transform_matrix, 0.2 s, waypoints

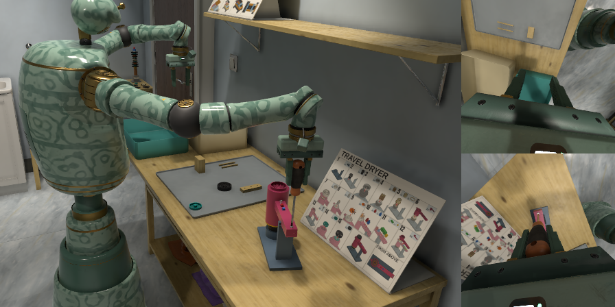R 457 -621 310, 0 0 -100, -94 34 0, 33. L 445 224 391, 0 -1 -100, -100 -1 0, 50. Base. Camera -168 -1437 792, 43 82 -38, 89 -45 3
right matrix: -0.344 -0.939 -0.001 0.457 -0.939 0.344 0.003 -0.621 -0.003 0.002 -1.000 0.310; gripper: 0.033
left matrix: 0.008 -1.000 -0.002 0.445 -1.000 -0.008 -0.010 0.224 0.010 0.002 -1.000 0.391; gripper: 0.050
base: 0.000 0.000 0.000

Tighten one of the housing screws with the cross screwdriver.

right matrix: -0.561 -0.828 0.004 0.456 -0.828 0.561 0.003 -0.621 -0.004 -0.002 -1.000 0.308; gripper: 0.023
left matrix: 0.008 -1.000 -0.002 0.445 -1.000 -0.008 -0.009 0.224 0.009 0.002 -1.000 0.391
